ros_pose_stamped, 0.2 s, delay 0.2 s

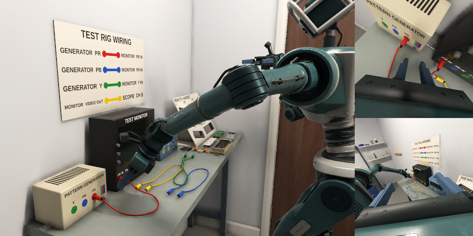R 380 -169 466, 28 96 -7, 96 -28 0, 110. L 451 603 73, 47 36 -80, 60 -80 0, 30. Base. Camera -154 1065 427, 63 -75 -19, -77 -64 1
right_pose: {position: {x: 0.3796, y: -0.1689, z: 0.4663}, orientation: {x: -0.584, y: -0.441, z: -0.546, w: 0.409}}
right_gripper: {position: 0.1100}
left_pose: {position: {x: 0.4513, y: 0.6033, z: 0.0728}, orientation: {x: -0.900, y: -0.302, z: -0.297, w: 0.099}}
left_gripper: {position: 0.0300}
base: {forward: 0.0000, left: 0.0000, turn_left: 0.000}

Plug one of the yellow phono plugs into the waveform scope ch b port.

right_pose: {position: {x: 0.3802, y: -0.1691, z: 0.4658}, orientation: {x: -0.584, y: -0.440, z: -0.545, w: 0.410}}
left_pose: {position: {x: 0.4779, y: 0.5361, z: 0.0712}, orientation: {x: -0.804, y: -0.507, z: -0.262, w: 0.166}}
base: {forward: 0.0002, left: 0.0001, turn_left: 0.000}
